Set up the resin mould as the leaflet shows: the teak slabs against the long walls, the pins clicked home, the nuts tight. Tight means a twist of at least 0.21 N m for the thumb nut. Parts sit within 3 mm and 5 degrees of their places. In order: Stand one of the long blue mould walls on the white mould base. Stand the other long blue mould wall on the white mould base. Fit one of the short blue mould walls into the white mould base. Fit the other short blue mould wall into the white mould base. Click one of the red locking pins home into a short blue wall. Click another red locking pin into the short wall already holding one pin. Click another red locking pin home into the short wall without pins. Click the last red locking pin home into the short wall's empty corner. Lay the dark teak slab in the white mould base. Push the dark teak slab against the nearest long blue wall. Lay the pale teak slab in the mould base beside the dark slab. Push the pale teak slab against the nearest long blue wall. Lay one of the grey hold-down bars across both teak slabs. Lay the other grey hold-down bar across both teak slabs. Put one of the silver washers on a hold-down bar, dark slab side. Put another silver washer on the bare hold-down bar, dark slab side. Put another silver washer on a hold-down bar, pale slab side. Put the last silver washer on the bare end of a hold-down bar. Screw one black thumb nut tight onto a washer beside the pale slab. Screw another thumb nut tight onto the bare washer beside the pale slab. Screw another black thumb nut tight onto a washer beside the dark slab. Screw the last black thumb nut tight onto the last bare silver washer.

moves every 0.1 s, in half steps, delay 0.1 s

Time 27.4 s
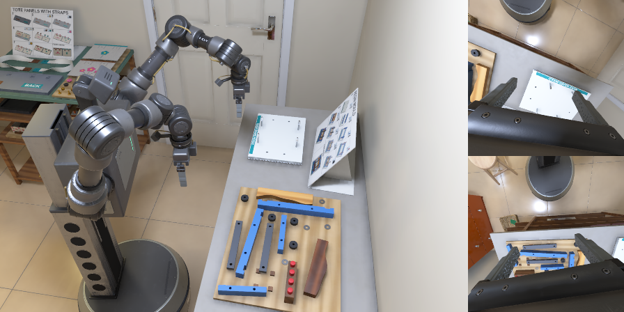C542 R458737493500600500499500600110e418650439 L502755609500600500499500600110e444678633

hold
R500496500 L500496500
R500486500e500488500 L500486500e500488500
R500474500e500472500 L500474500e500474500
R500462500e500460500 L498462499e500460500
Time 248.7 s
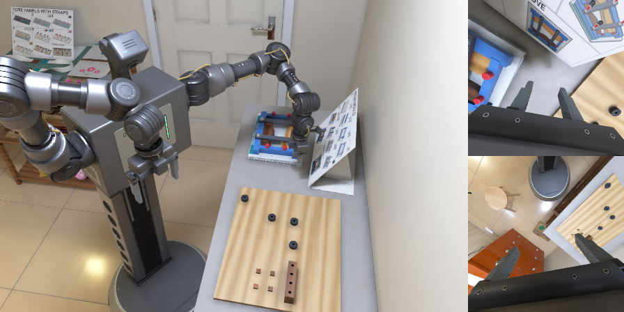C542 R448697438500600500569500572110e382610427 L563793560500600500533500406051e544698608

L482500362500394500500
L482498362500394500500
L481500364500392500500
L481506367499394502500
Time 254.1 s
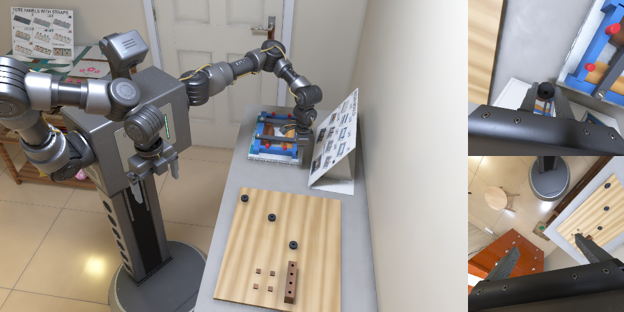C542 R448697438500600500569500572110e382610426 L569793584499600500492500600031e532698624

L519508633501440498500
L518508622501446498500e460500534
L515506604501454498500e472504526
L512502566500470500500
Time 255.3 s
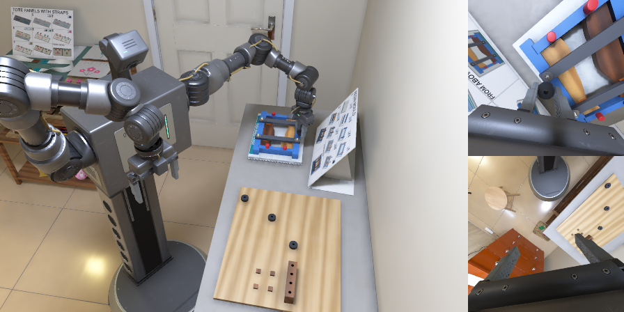C542 R448697438500600500569500572110e382610427 L572795614500600500448500585031e521698634

L484510488
L490510494
L496510499
L500510500
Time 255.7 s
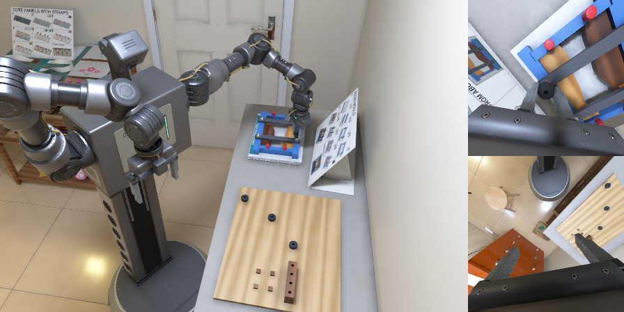C542 R448697437500600500569500572110e382610427 L569797612500600500448500585031e521698634

L501510498
hold
L500502500
hold
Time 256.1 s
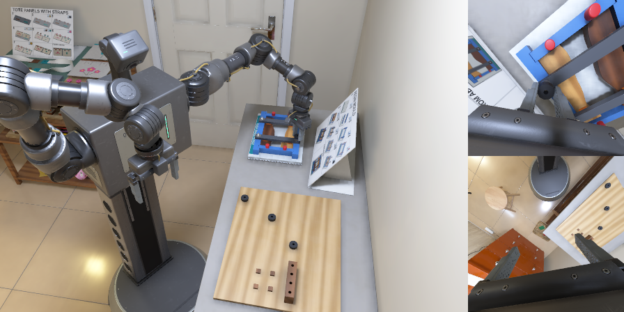C542 R448697437500600500569500572110e382610427 L570799612500600500448500585031e522698633

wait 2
L500504500
L500508500500502500500
L500508500500520500500
L500506500500542500500
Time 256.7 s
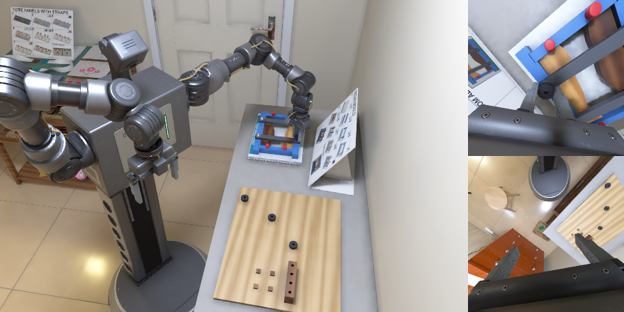C542 R448697437500600500569500572110e382610427 L570800612500600500453500588031e522698633

L500506500500578500500
L500506500500606500500
L500506500500620500500
L500506500500622500500e503502497
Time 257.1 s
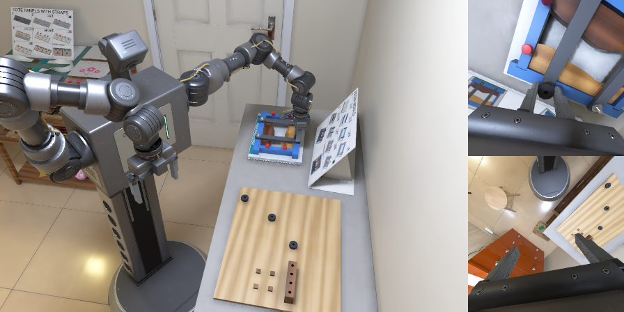C542 R448697437500600500569500572110e382610427 L570800612500600500529500596031e522697633

L500506500500622500500
L500506500500622500500
L500506500500624500500
L500506500500624500500
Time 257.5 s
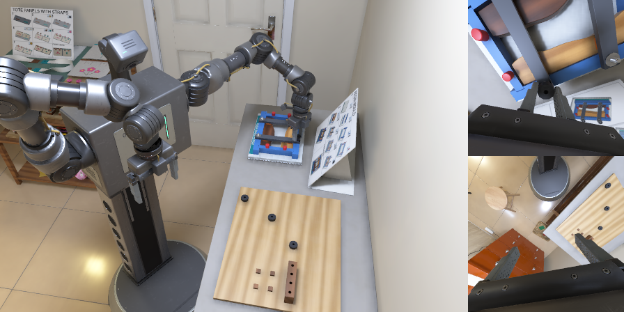C542 R448697437500600500569500572110e382610427 L570800612500600500587500549031e523696632

L500506500501622498500
L500504500501622498500e503502500
L500504500500624500500
L500504500500624500500
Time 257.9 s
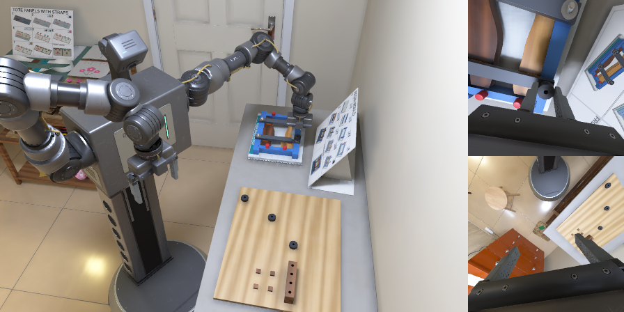C542 R448697437500600500569500572110e382610427 L570800612500600500593500464031e523696632

L500504500500622500500
L500504500500624500500
L500504500500624500500
L498504499500622500500e503502500
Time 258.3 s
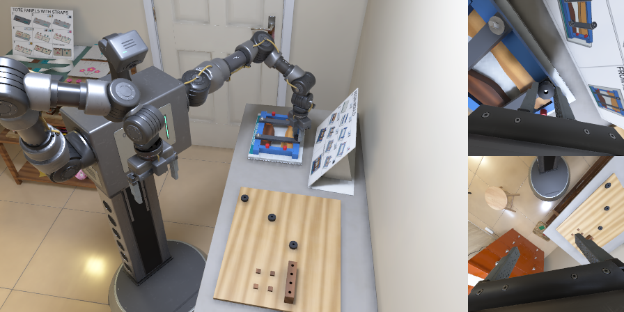C542 R448697437500600500569500572110e382610427 L570800612500600500532500405031e524695632

L498504499500624500500
L500504500500622500500
L500504500500624500500
L500504500500624500500
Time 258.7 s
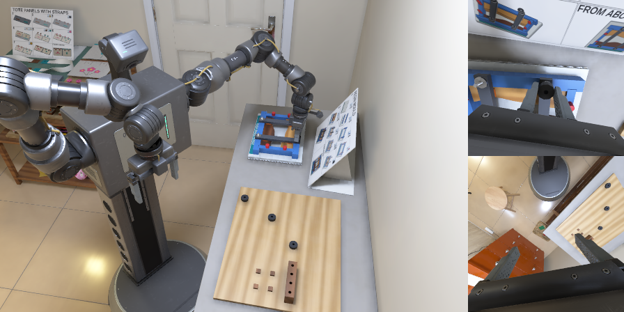C542 R448697437500600500569500572110e382610427 L570800612500600500447500415031e524694631

L500504500500622500500
L500504500500620500500e502502501
L500504500500610500500
L500504500500594500500
